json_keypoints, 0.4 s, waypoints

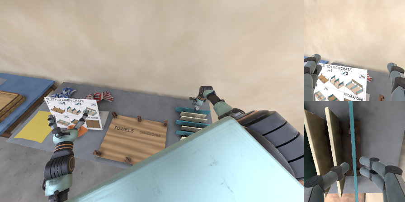R 388 -590 112, 0 0 -100, 83 -56 0, 20, tips 0 -19 144, 12 18 146, -12 18 146. L 509 250 434, 99 -11 -5, -11 -98 -17, 126, tips 0 75 145, 12 -74 147, -12 -74 147. Base. Head -25 55. Camera 116 -31 903, 52 -24 -82, -42 -91 0
{"right": {"points": [388.4, -589.6, 231.9, 371.6, -578.5, 111.9, 404.6, -600.6, 111.9], "thumb": [0.0, -18.8, 144.1], "index": [11.5, 18.0, 145.7], "middle": [-11.5, 18.0, 145.7]}, "left": {"points": [389.8, 262.4, 439.7, 500.8, 178.0, 422.0, 517.3, 321.1, 446.5], "thumb": [0.0, 75.1, 145.4], "index": [11.5, -74.1, 146.5], "middle": [-11.5, -74.1, 146.5]}, "base": [0.0, 0.0, 0.000], "head": [-0.437, 0.958]}

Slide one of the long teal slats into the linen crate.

{"right": {"points": [388.9, -587.4, 191.2, 371.7, -576.4, 71.3, 405.1, -598.6, 71.2], "thumb": [0.0, -19.1, 145.3], "index": [11.5, 18.2, 146.0], "middle": [-11.5, 18.2, 146.0]}, "left": {"points": [389.9, 262.5, 439.7, 500.8, 178.1, 422.0, 517.3, 321.2, 446.4]}, "base": [0.0, -0.1, 0.000], "head": [-0.434, 0.958]}
